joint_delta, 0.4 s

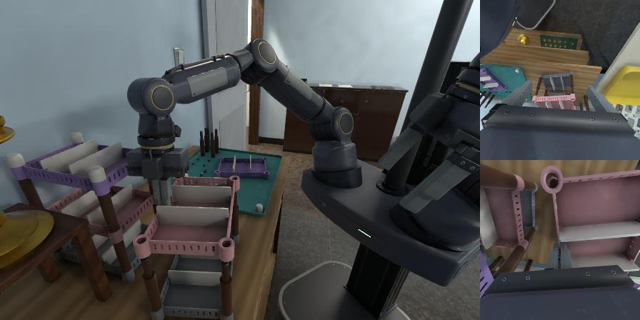R joints -3 53 15 54 -27 75 -40, 637 -128 974, 7 12 -99, -86 51 0, 2. L joints -10 -14 7 118 -6 60 -29, 337 157 1103, 29 -29 -91, 71 70 0, 110. Torso joints 499. Base. Camera 683 299 1273, -43 -79 -43, -88 48 0

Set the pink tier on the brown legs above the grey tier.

R502508500491502501497498 L500501500500500500499500 B500500500
